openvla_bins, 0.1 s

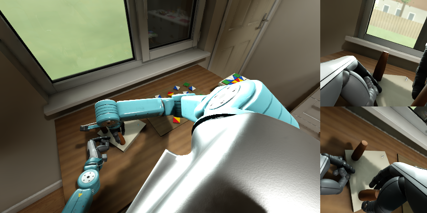R -187 140 586, 3 87 50, -11 -49 86, 34, tips 15 22 124, 21 71 125, 4 71 125. L -266 159 640, 36 -27 89, 87 45 -21, 0, tips 21 -44 80, 19 -39 121, 6 -43 74. Base. Head -57 47. Camera 1383, 0 -69 -73

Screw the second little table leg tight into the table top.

128 128 128 127 115 115 91 128 128 128 128 128 128 128 128 128 128 128 128 128 128 128 0 128 128 128 128 128 128 128 128 128 128 128 128 128 128
